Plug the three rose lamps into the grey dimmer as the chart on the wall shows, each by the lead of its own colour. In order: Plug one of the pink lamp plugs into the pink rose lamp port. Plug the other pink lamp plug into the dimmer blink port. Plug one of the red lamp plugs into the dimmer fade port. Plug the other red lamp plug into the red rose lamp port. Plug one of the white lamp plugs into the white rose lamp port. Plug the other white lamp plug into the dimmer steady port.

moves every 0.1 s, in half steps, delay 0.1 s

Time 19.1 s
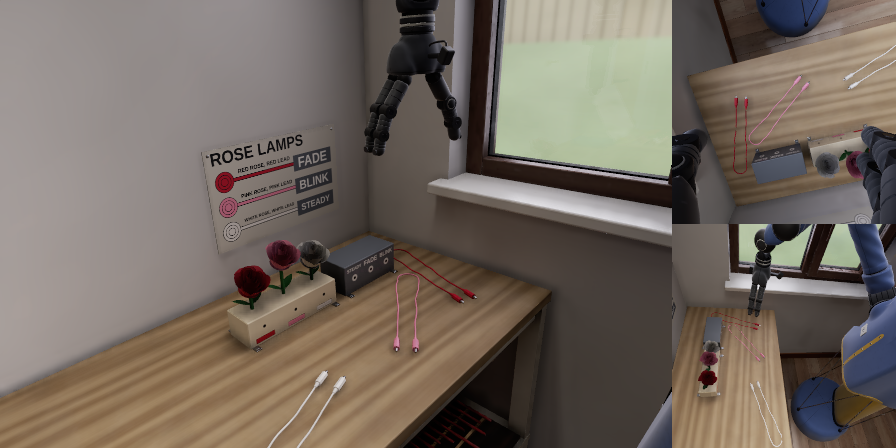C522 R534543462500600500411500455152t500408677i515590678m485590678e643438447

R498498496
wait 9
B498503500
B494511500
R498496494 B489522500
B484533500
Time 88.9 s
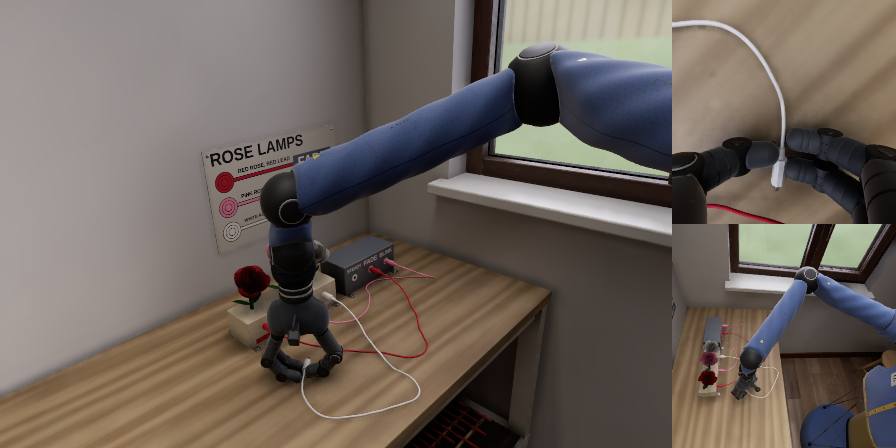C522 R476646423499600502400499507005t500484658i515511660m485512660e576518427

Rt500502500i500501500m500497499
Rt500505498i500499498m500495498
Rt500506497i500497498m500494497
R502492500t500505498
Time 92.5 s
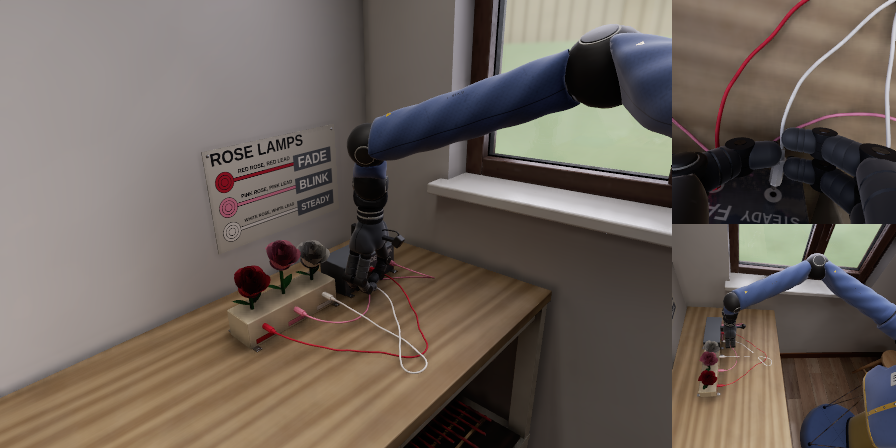C522 R512638490497600503437500422000t500486659i515507660m485510661e602513431

R494496504
R492494506
R492492506
R492492506t500504498m500495497
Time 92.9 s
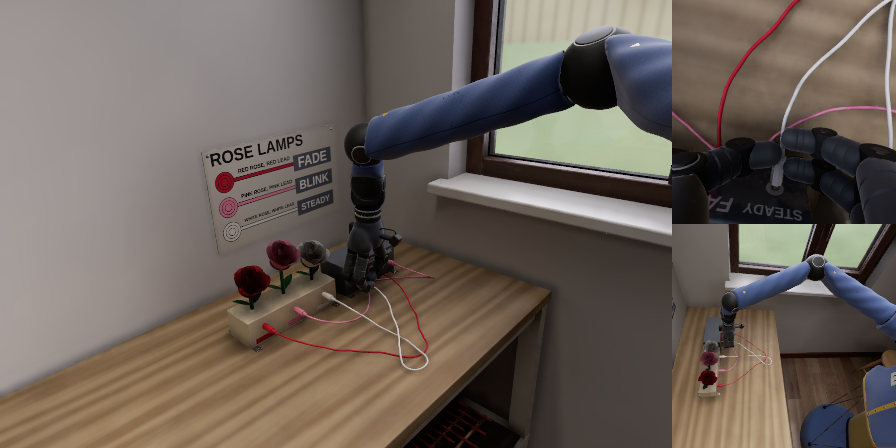C522 R511638491497600503437501422000t500486659i515507660m485510661e599514431

R490494507i500498499m500494497
R487494509t500505498
R485494509t500505497i500497498m500493496
R485494509t500506497
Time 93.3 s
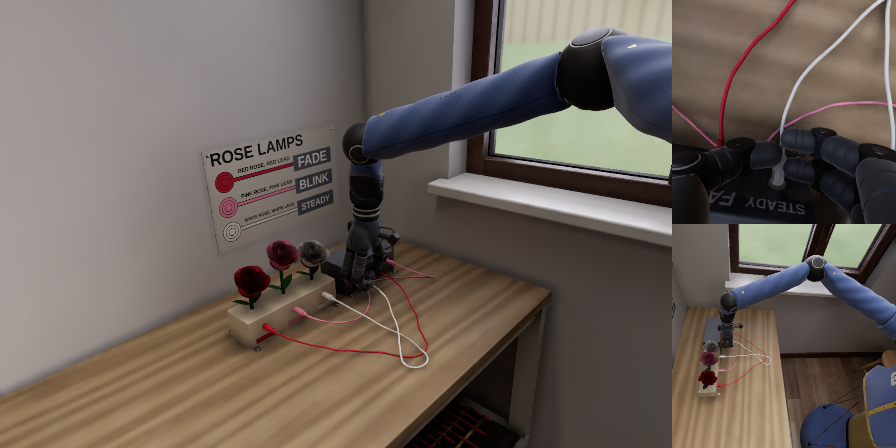C522 R510638493497600503437501422000t500487659i515506659m485511661e598514431

R488496507i500497498m500492496
R488498507t500506497
R492498502
R498496496
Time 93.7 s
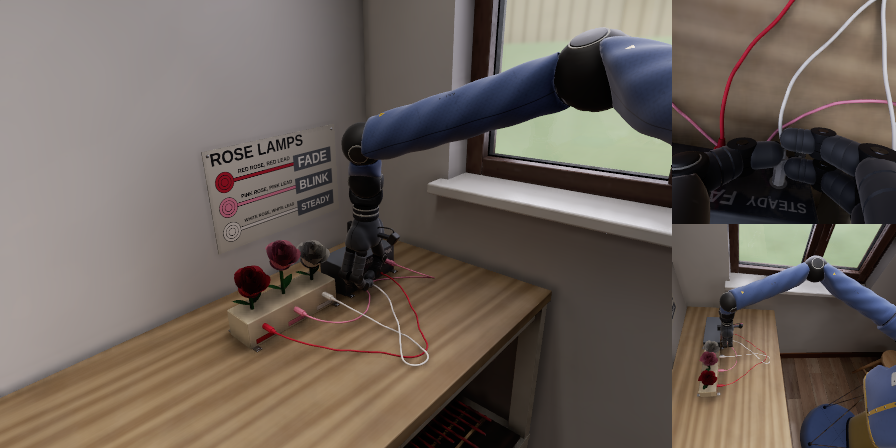C522 R510638493497600504437501422000t500488658i515506659m485511661e597515431

R498496494e496500500
R498496496e490502499
Re490504499
hold
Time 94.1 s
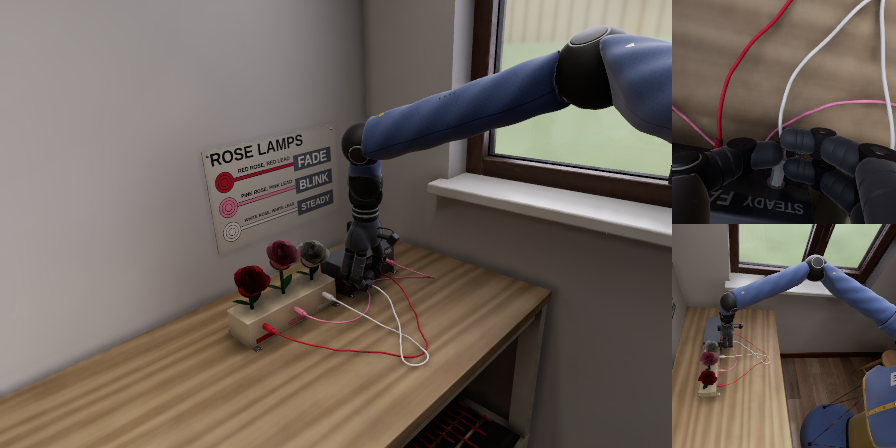C522 R510638492497600504437501422000t500488659i515506659m485511661e598514431

hold
Rt500502497i500502499m500497497
Rt500494500i500510500m500505498
Rt500489502i500515501m500511499
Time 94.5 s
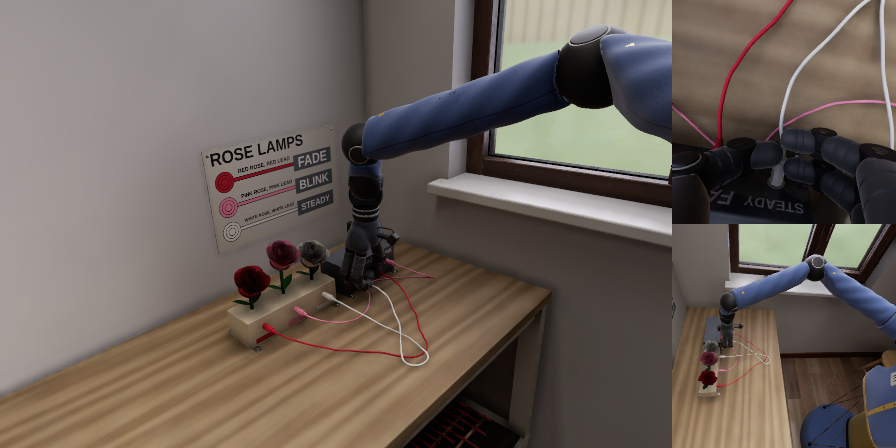C522 R510638492497600504437501422000t500487658i515507659m485511661e598513431

Rt500489503i500513502m500511500
Rt500492500i500508501
Rt500498498
Rt500500499m500501500
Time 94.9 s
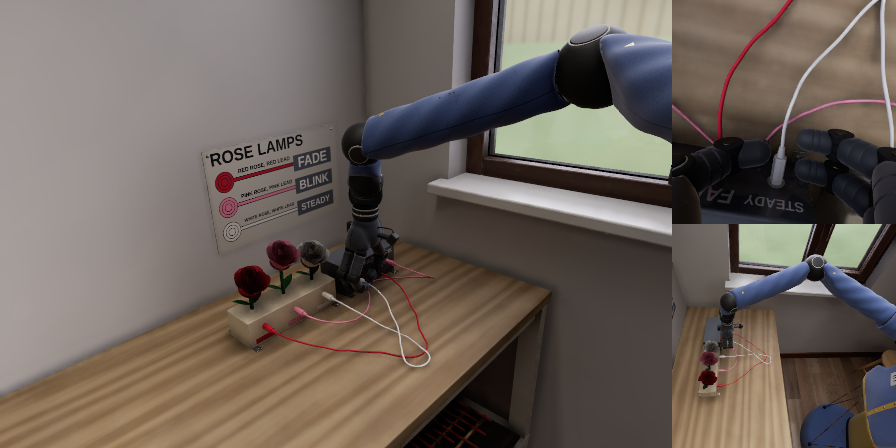C522 R509638492497600504437501422023t500476659i515521660m485522660e598513430

Rt500501500
hold
R500494496
R507482488
R515466481
R526448467506500502500
